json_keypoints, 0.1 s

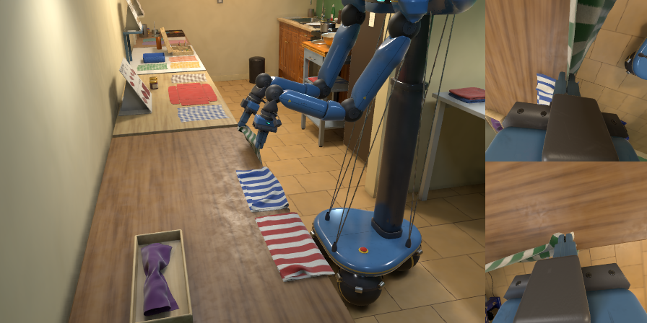R 641 -117 898, 48 0 -88, 0 -100 0, 2. L 612 118 885, 28 0 -96, -96 -1 -28, 6. Base. Camera 977 1645 1540, -17 -89 -42, -98 20 -2
{"right": {"points": [583.1, -116.9, 1003.4, 640.6, -105.7, 898.1, 640.7, -128.1, 898.1]}, "left": {"points": [577.6, 117.8, 1000.1, 599.3, 118.1, 881.4, 624.2, 118.3, 888.8]}, "base": [0.0, 0.0, 0.000]}

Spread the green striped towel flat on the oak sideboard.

{"right": {"points": [603.2, -116.3, 982.5, 657.1, -105.4, 875.2, 657.1, -127.5, 875.3]}, "left": {"points": [597.1, 119.0, 979.7, 616.2, 118.9, 860.8, 635.6, 119.0, 865.6]}, "base": [0.1, 0.0, 0.000]}
